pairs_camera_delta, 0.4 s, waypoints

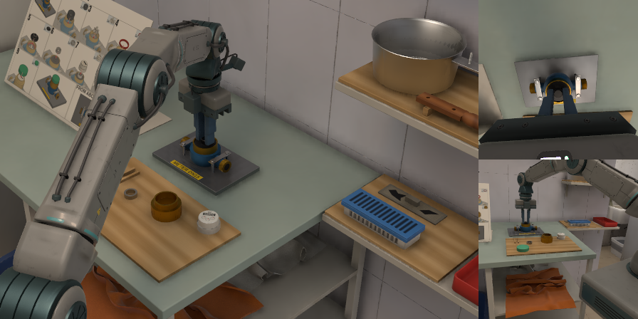R -72 -49 1678, -1 83 56, 71 40 -58, 17. Base. Camera 1786, 2 -82 -57

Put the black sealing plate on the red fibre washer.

position x=+0 y=+2 z=+1 grip=+25 | base forward=+0 left=+0 turn_left=+0.0
